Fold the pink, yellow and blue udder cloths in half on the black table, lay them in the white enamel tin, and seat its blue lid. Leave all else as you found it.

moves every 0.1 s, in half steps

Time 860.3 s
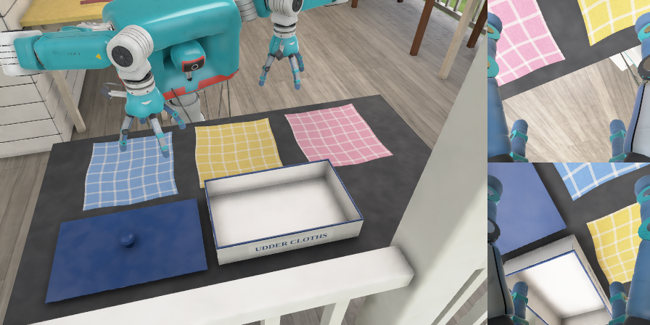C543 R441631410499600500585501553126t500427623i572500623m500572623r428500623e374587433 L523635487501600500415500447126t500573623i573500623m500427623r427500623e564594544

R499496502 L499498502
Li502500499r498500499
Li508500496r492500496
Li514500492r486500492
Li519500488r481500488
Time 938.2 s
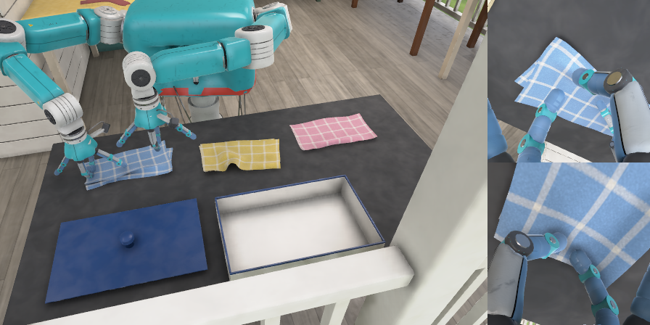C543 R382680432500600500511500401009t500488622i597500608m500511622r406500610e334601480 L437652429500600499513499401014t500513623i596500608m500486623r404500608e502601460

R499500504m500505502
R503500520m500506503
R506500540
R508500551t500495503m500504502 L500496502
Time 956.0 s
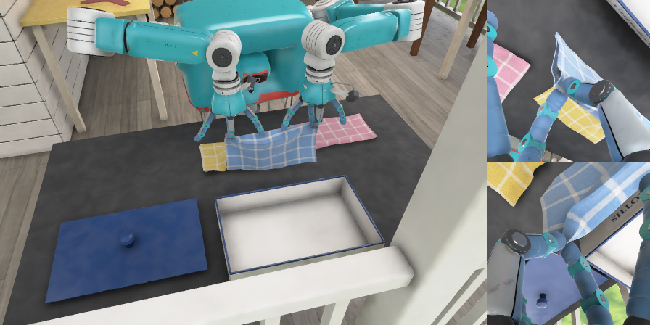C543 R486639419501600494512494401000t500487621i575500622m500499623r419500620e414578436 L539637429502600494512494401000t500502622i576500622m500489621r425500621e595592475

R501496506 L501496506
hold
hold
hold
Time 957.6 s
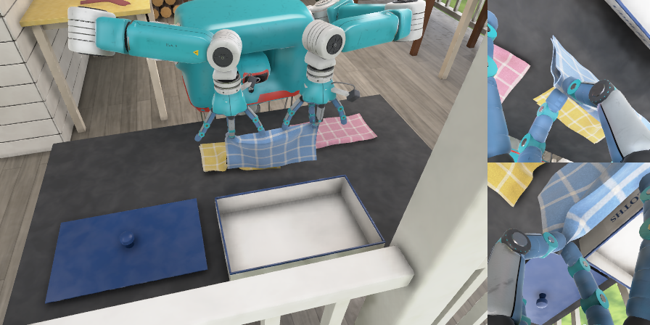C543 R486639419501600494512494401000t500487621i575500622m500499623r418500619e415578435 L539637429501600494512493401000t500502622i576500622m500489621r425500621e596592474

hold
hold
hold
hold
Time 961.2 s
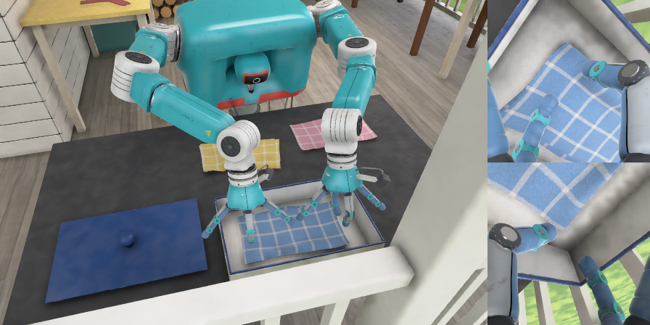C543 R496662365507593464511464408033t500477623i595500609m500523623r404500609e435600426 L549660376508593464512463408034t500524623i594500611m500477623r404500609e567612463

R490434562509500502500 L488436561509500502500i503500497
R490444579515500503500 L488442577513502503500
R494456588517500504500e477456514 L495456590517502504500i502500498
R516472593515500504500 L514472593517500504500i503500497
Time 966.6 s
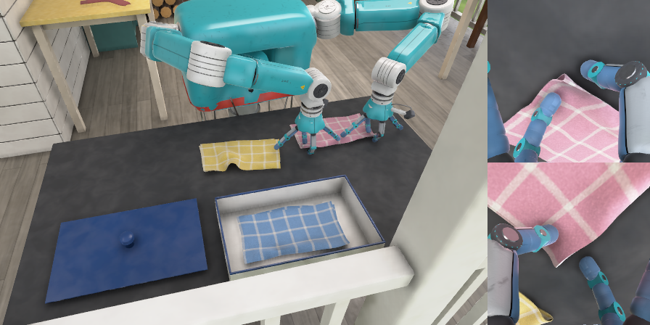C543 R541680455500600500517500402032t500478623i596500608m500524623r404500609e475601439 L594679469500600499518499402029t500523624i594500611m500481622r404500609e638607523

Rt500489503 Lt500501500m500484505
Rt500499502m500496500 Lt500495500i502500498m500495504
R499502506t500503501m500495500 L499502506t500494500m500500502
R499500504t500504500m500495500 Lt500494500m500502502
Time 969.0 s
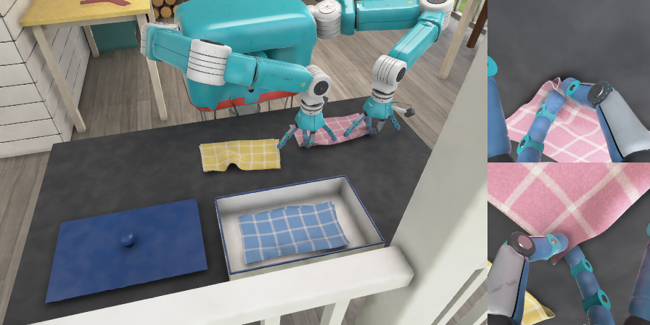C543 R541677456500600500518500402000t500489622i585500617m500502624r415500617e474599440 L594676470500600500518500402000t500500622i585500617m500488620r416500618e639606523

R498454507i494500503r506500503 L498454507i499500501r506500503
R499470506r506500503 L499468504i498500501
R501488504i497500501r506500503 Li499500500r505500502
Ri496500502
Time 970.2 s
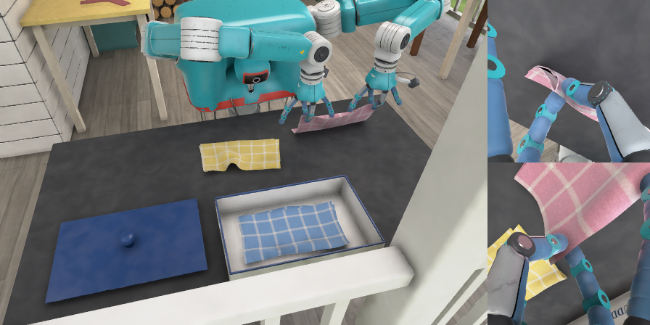C543 R539655461500600500518500402000t500489622i576500622m500502624r425500622e471586442 L592654476501600500518499402000t500500622i582500619m500488620r425500622e638597531

R485402514 L486400512
R463424482500498500500 L463424482498498500500e485472463
R440452449498498500500 L441452451
R427478427498498499500 L427476429
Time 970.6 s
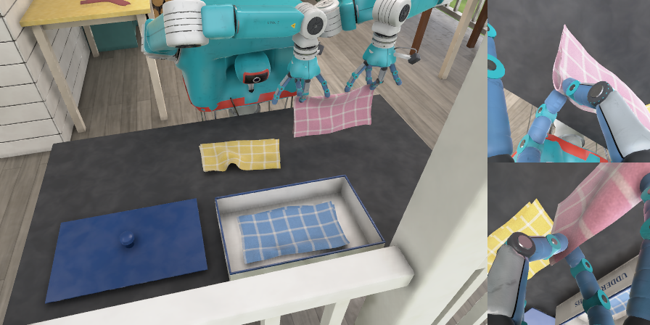C543 R532639458500600499518499402000t500489622i576500622m500502624r425500622e462578441 L585638472501600498518498402000t500500622i582500619m500488620r425500622e635591524

R428494423498498499500e416496469 L424492426498498500500
R428498425496498501500 L425498428496498499500
R426498425 L425498428
R424498422496500499500 L424498426496498499500
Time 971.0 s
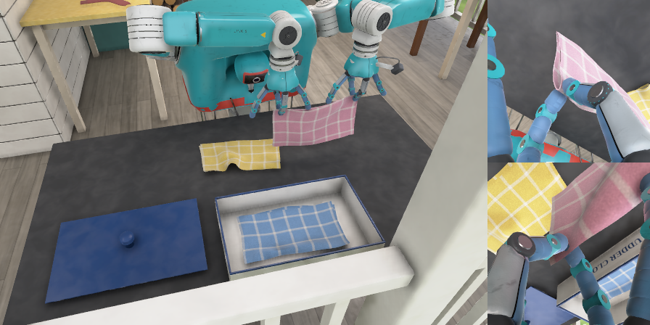C543 R516638441501600497520497402000t500489622i576500622m500502624r425500622e444578434 L569637456501600497519497402000t500500622i582500619m500488620r425500622e625591501

R424498422 L426500425
R426498425496498499500 L427498427496498499500
R429498429 L428498431
R437498437498498500500e441504502 L438498439
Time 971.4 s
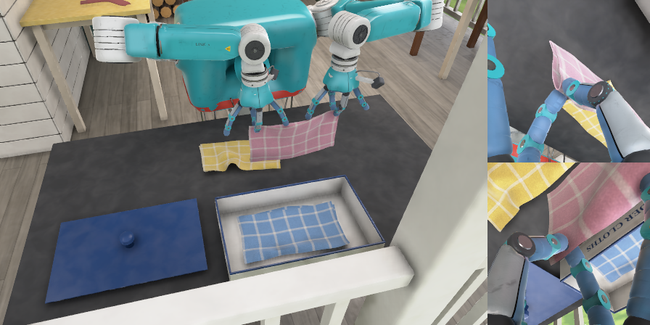C543 R500639424502600495521495402000t500489622i576500622m500502624r425500622e427582432 L553637439502600495521495402000t500500622i582500619m500488620r425500622e610591484

R453496450e458502504 L451498452496500499500
R475494473498500500500 L474496476
L490496494498500500500
R500498502498500500500
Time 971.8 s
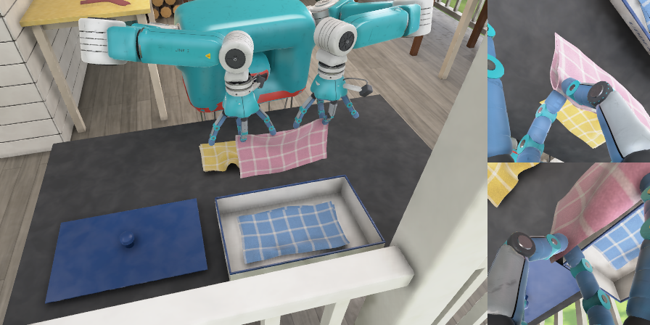C543 R493639417502600494521494402000t500489622i576500622m500502624r425500622e421582432 L547637432502600494521493402000t500500622i583500619m500488620r425500622e602591478

R501498504
hold
hold
hold
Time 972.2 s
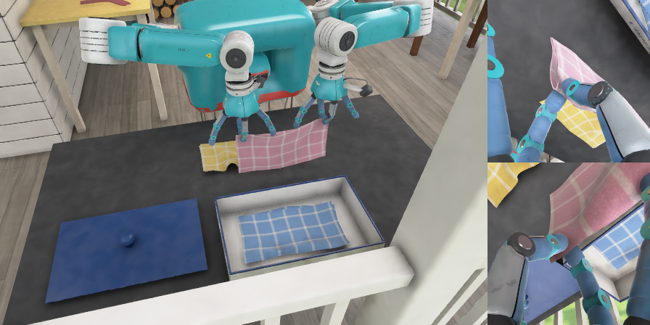C543 R493639417502600494521494402000t500489622i576500622m500502624r425500622e421582432 L547637432502600494521493402000t500500622i583500619m500488620r425500622e603591478

hold
hold
L500496502
B503500494
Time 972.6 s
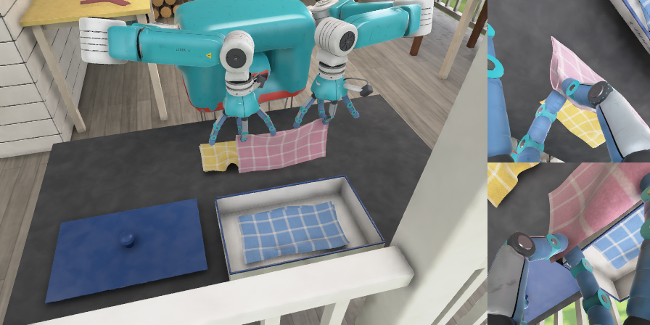C543 R493639417502600494521494402000t500489622i576500622m500502624r425500622e421582432 L547637432502600494521494402000t500500622i583500619m500488620r425500622e603591478

B509500482
B514499469
R498498499 B514499467
B509497482
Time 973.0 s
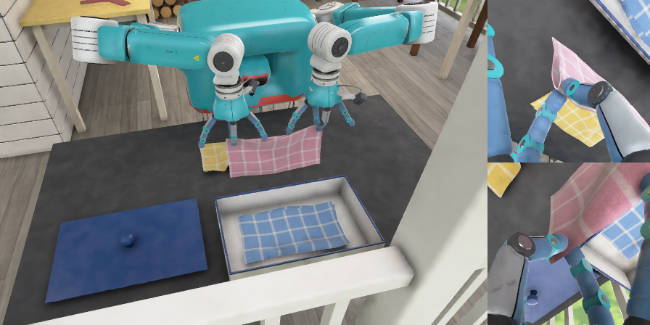C543 R486639412501600494513494401000t500489622i576500622m500502624r425500622e415582433 L541637424501600494513494401000t500500622i583500619m500488620r425500622e600591466

hold
hold
hold
hold
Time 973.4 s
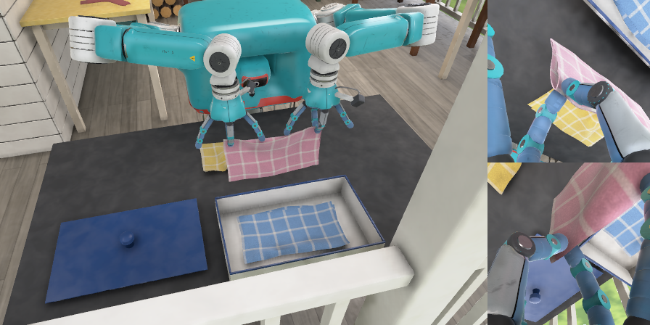C543 R486638412501600493513493401000t500489622i576500622m500502624r425500622e415582433 L540637423501600493513493401000t500500622i583500619m500488620r425500622e600591464

hold
hold
hold
hold
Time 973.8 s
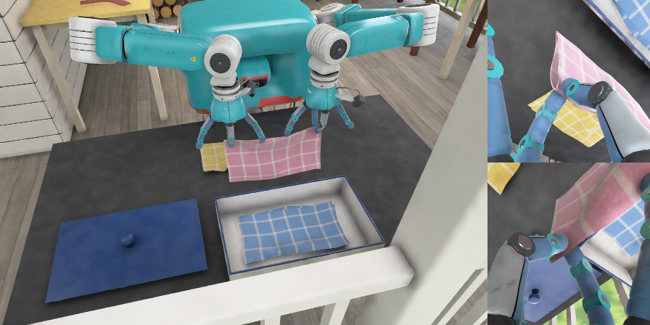C543 R486638412501600494513493401000t500489622i576500622m500502624r425500622e415582433 L541637423501600494513493401000t500500622i583500619m500488620r425500622e600591464

hold
B500500500
hold
hold
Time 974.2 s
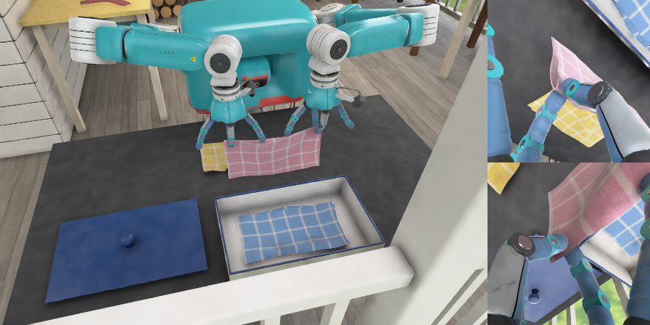C543 R486639412501600494513494401000t500489622i576500622m500502624r425500622e415582433 L541637423501600494513493401000t500500622i583500619m500488620r425500622e600591464

hold
hold
hold
hold
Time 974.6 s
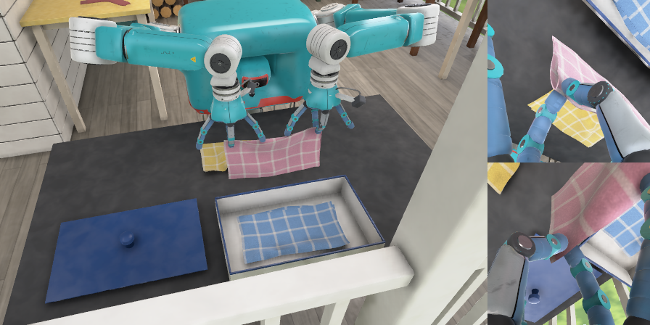C543 R486639412501600494513494401000t500489622i576500622m500502624r425500622e415582433 L541637423501600494513494401000t500500622i583500619m500488620r425500622e600591464

hold
hold
hold
hold
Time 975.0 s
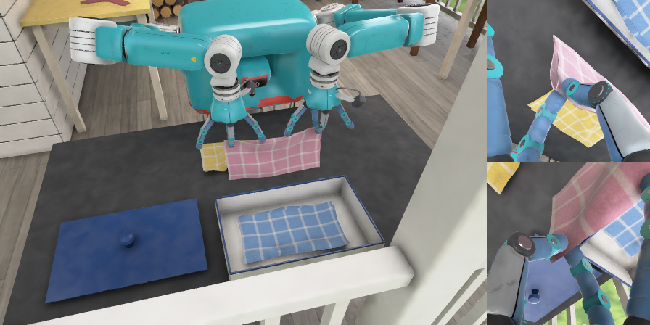C543 R486639412501600494513494401000t500489622i576500622m500502624r425500622e415582433 L541637423501600494513494401000t500500622i583500619m500488620r425500622e600591464

hold
hold
hold
hold
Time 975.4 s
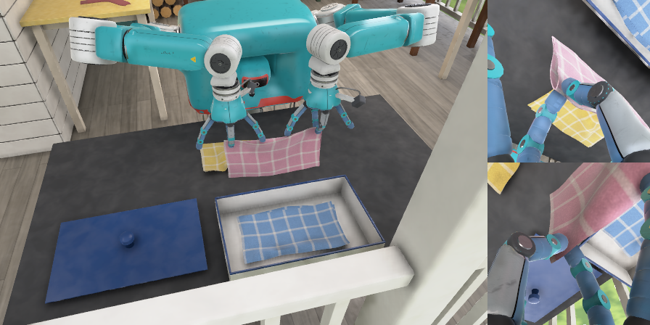C543 R486639412501600494513494401000t500489622i576500622m500502624r425500622e415582433 L541637423501600494513494401000t500500622i583500619m500488620r425500622e600591464

hold
hold
hold
R501498498 L500498498
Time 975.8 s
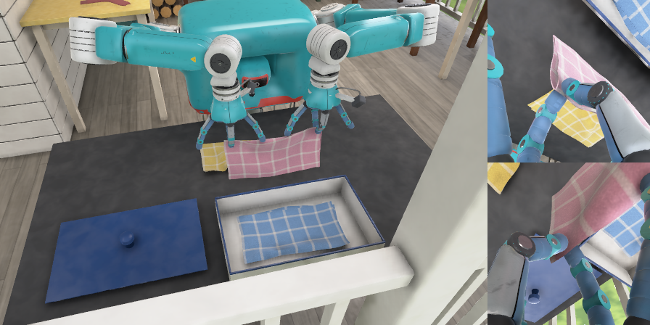C543 R486639412501600494513494401000t500489622i576500622m500502624r425500622e415582433 L541637423501600494513494401000t500500622i583500619m500488620r425500622e600591464

R506510474496500499500 L504510474496500499500
R510522448491500498500 L510524448491500498500
R514530431489500498500 L514532431489500498500
R515532424489500497500 L515532426489500497500
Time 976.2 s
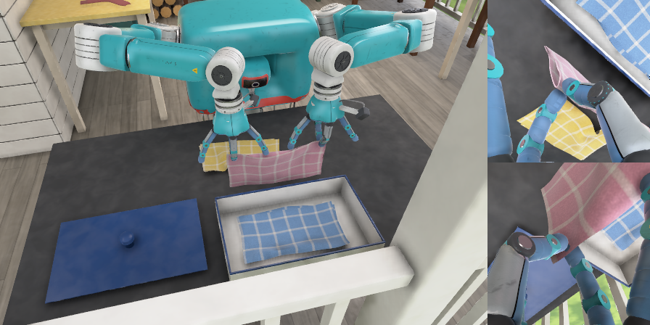C543 R488643402502599489513489402000t500489622i576500622m500502624r425500622e418586431 L543642413502599489513489401000t500500622i583500619m500488620r425500622e598594462

R514534429489500497500 L514534429487500497500
R512536431487500497500 L514536431487500497500
R513538435487500497500e526522490 L514538437487500497500
R513540441487500497500 L511542444487500497500
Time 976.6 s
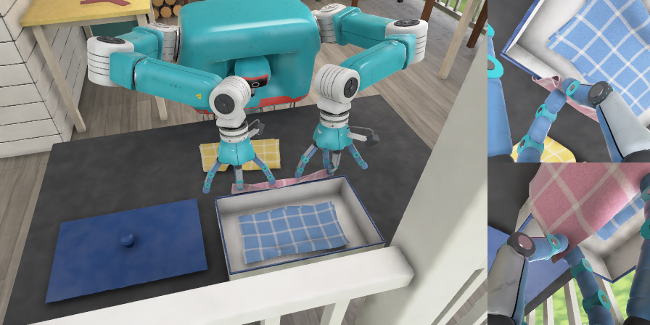C543 R491652386504598481513480403000t500490622i576500622m500502624r425500622e424592428 L546650397504598480513480403000t500500622i583500619m500488620r425500622e594600459

R512540448485500497500 L510542448487500497500
R511542452487500497500 L511542452487500497500
R510540454487500497500 L510540454487500499500
R508536457489500498500 L508536457487500499500
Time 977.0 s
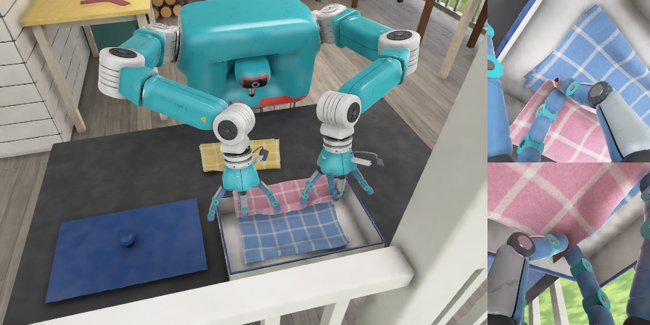C543 R493661375506596471512471405000t500490622i576500622m500502624r425500622e428598426 L548660386506596472512471405000t500500622i583500619m500488620r425500622e590606457

R509532461489500498500 L507532461489500498500
R508528463491500498500 L508528463491500498500
R506522466493500498500 L507524468491500498500
R507520469493500498500 L507518469
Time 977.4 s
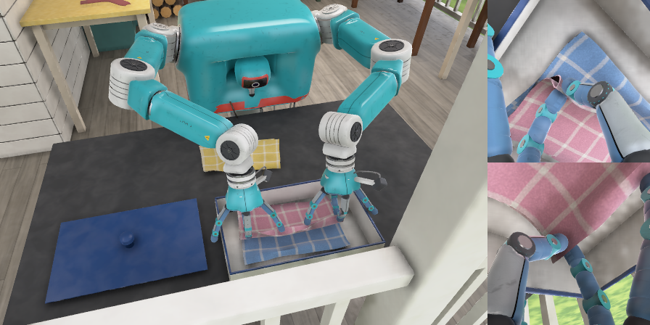C543 R495668366507594466512465407000t500490622i576500622m500502624r425500622e432604425 L550667377507594465512465407000t500500622i583500619m500488620r425500622e586611455

R506514474496500499500 L506514474
R505510478 L505510478498500500500t500490493m500512494
R501504487 L501504487t500494496m500506497
Lt500492495m500508496
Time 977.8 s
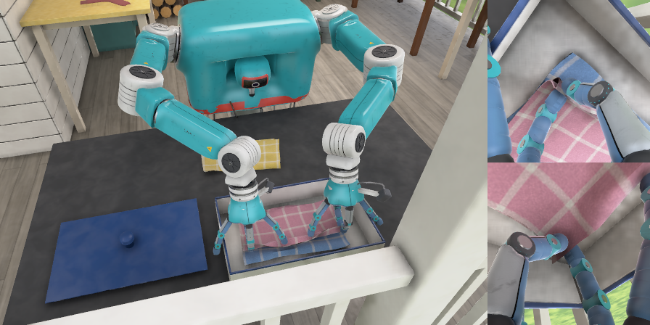C543 R496671361507593464512464408000t500490622i576500622m500502624r425500622e436608424 L551670372507593464512463408000t500501622i585500617m500488620r425500622e582614454

Lt500491494m500510495
R500496502 Lt500489493m500512494
Rm500480486 Li501500500
R500494498t500506496i505500497m500489491r495500497 L498496500t500497497i501500499m500507497r495500498
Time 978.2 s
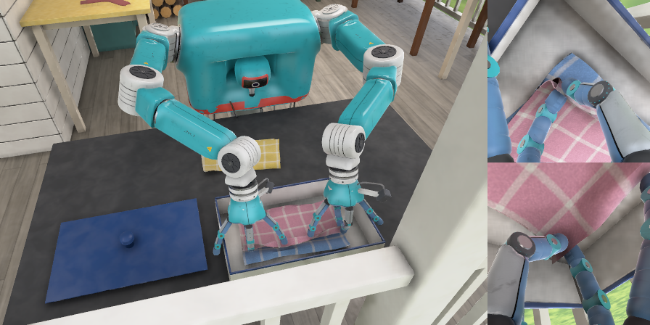C543 R496671361508593464512463408000t500490622i576500622m500502624r425500622e436608424 L551670372507593464512463408000t500501622i586500617m500488620r425500622e582614454

R499492496t500495499i512500493m500507497r486500492 L500494498t500512500i505500496m500497501r489500494
R502484500t500488501i515500491m500520499r486500492 L500484498t500520501i509500493m500489503r485500491
R501472506t500486502i514500490m500522500r488500492 L499472504t500522501m500487503
R496454517t500491502i511500492m500517502r491500493 L498454517t500513501i506500495r491500494
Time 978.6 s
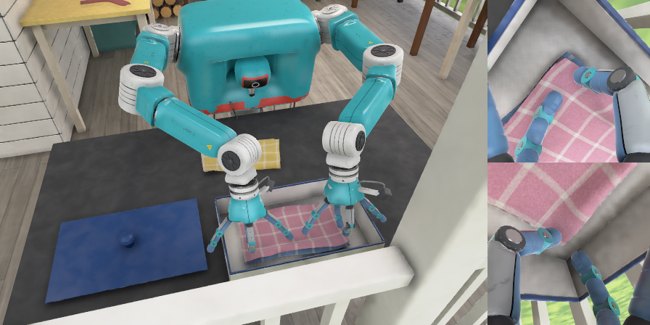C543 R497668361508593464512463408024t500479622i590500614m500516622r411500614e436607424 L551667372507593464512463408025t500519623i593500611m500481623r411500614e582612454

R491440533m500508501r493500494e473452507 L495438532r493500495
R488434554504500501500 L488432554506500501500r495500496
R485436574511500503500 L484436572511500502500
R478448588517500504500 L477448584515500503500
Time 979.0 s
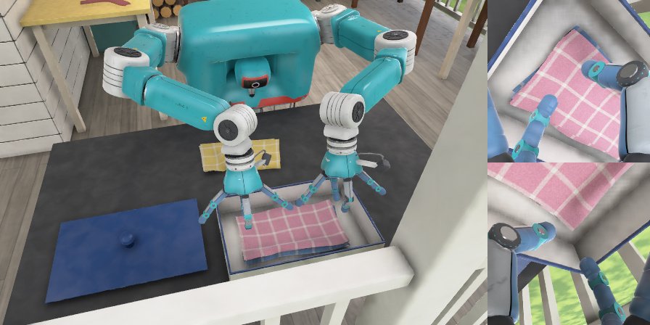C543 R494655371507594467512467407035t500476623i597500608m500524623r404500608e429596426 L549654383507594467512467406035t500524623i596500609m500476623r405500610e589604457

R472462595519500504500 L471462593519500504500r498500498
R462480598517502504500e444470516 L459480596519502504500
R454494598517502502500e440476516 L450492592517502504500
R447502597517502502500e438484517 L443502590515502503500
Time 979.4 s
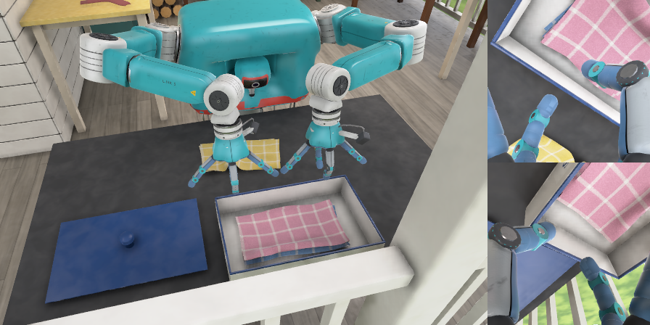C543 R486651392504598480512479403035t500476623i597500608m500524623r404500608e417589429 L540650403504598480512480403035t500524623i596500609m500476623r405500610e593599459

R447506595515504503500e439488519 L439506589515504503500
R447508595515504503500 L439506589515504503500
R447508595515504503500 L441506588515502503500
R447508595515502503500 L441506588515502503500
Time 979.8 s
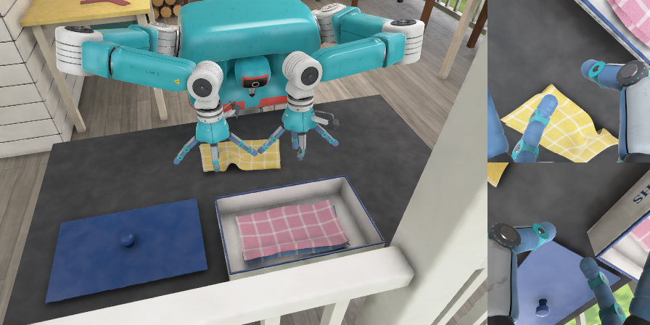C543 R475653413502599490509490401035t500476623i597500608m500524623r404500608e404588434 L527651422502599490510490401035t500524623i596500609m500476623r405500610e591599458

R448508593514502505500 L443508586513504503500
R453506579511502503500 L450506576511504503500
R466504562511502502500e468494520 L461504559511502503500
R482502535 L477500532e487498497
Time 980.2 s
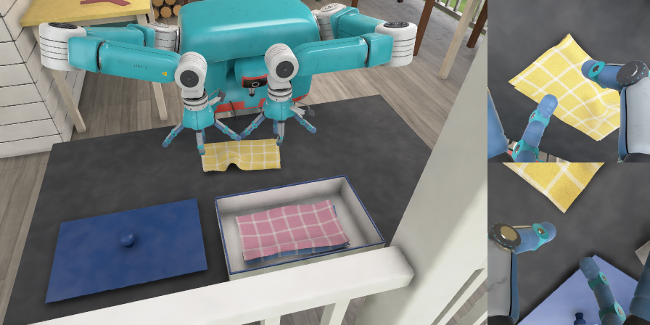C543 R465655430501600499508499400035t500476623i597500608m500524623r404500608e394587439 L517653438500600499508499400035t500524623i596500609m500476623r405500610e586600456

L493498512e494494499
R499498502 L500498502
hold
hold
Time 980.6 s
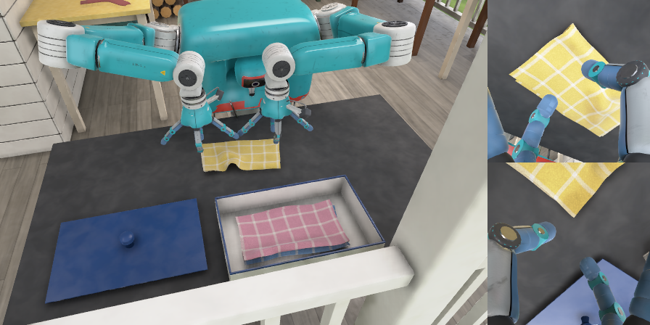C543 R464655432500600500508500400035t500476623i597500608m500524623r404500608e393586439 L516654440500600500508500400035t500524623i596500609m500476623r405500610e585599456

hold
R508520498500506500500 L502522491500506500500
R513546495500510500500 L504546485500510500500
R515562492500510500500 L504562483500510500500
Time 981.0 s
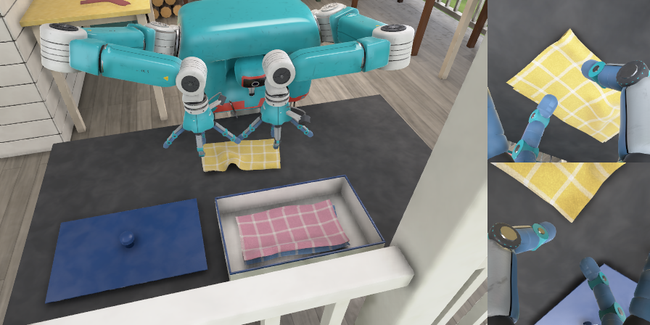C543 R465660431500600500504500400035t500476623i597500608m500524623r404500608e395589437 L516659438500600500504500400035t500524623i596500609m500476623r405500610e585602456

R509564494500508500500 L503564487500508498500
R504560499 L501562496
R502554501 L500556500
R502544500 L500544500
